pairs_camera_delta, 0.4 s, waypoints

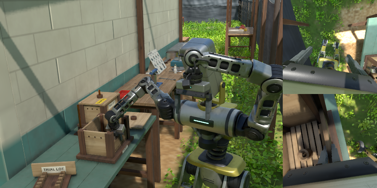R -141 285 1841, 18 72 67, 95 5 -31, 12. L 188 71 1058, 4 95 30, -79 -15 59, 110. Base. Camera 906, -5 -95 -30

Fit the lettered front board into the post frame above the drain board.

R: position x=+0 y=+0 z=+0 rotation rx=+0.0 ry=+0.0 rz=-0.1 grip=+26 | L: position x=+0 y=+0 z=+0 | base forward=+0 left=+0 turn_left=+0.0
